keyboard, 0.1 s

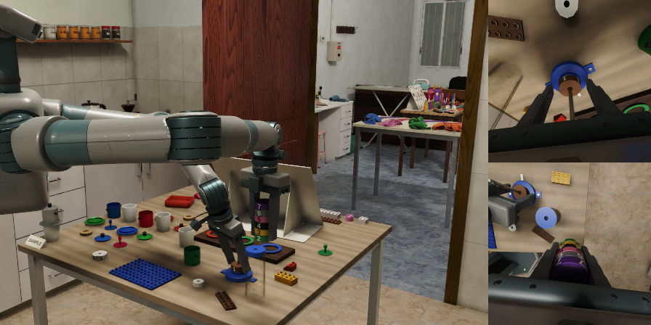R 55 485 1275, 0 100 0, 75 0 -66, 47. L -14 667 1482, 28 94 21, -60 0 80, 72. Base. Camera 710, 0 23 97, 100 -1 0

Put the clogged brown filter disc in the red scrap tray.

R> x10 L> x40
